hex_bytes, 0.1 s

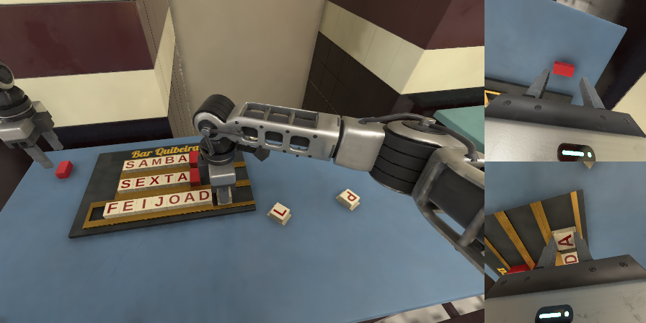R -44 431 320, 0 100 0, 17 0 -99, 33. L -487 403 416, 0 100 0, -21 0 98, 59. Base. Head 0 46. Camera 468, 0 72 70, 100 0 0

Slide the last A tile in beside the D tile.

80180181D800800800CD4800800800800800800772800800800800800
